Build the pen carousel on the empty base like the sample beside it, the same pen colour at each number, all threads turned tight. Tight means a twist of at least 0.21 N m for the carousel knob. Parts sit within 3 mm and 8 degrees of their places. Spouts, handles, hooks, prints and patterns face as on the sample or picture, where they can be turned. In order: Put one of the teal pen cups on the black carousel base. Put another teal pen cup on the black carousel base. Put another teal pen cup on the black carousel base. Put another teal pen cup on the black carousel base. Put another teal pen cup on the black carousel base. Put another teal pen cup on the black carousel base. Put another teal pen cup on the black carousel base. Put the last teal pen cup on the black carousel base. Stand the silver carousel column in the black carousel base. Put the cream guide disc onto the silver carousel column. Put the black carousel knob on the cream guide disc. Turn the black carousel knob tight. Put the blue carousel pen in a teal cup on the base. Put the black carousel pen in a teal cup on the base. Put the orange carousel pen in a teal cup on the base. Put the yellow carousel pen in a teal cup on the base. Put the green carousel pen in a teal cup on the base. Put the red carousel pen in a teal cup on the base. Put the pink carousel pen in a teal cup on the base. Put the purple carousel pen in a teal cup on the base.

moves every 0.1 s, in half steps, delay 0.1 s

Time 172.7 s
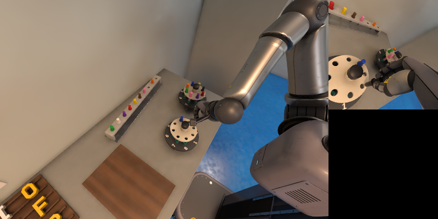C552 R538618335500600500491500600006t513530604i520549605m505549606r492536547e584531355

hold
hold
R500506497503500497500
R500514497507500496500
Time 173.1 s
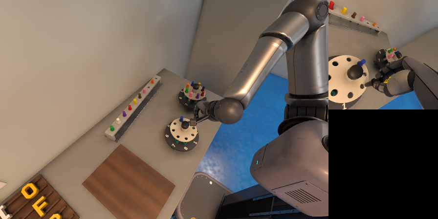C552 R538618335500600500491500600006t512530604i520549605m505549606r492536547e584531355

R500528497
R500538497
R500548497e463520493
R500552497e462524497
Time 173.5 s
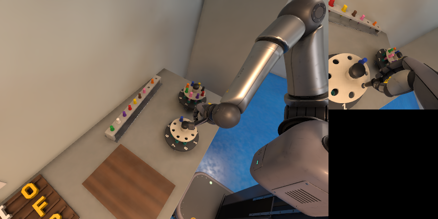C552 R538622335502600503491497600006t512530604i520549605m505549606r492536547e579532352

R500550497
R500542500
R500528500
hold
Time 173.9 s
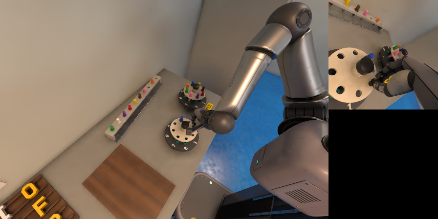C552 R538630335502600503491497600006t512530604i520548605m505549606r492536547e574535352

hold
hold
hold
hold
